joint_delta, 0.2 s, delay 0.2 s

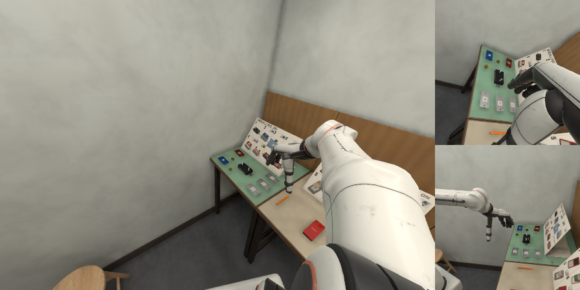R joints 41 -18 122 15 59 -71, 448 -201 319, 0 0 -100, 100 0 0, 136, tips 21 -16 175, 30 148 177, 6 149 178, -18 150 173, -40 147 146. Torso joints 505. Base. Camera 27 140 789, 82 -14 -56, -17 -99 0

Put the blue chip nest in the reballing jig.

R499501499498500502500 B584555500
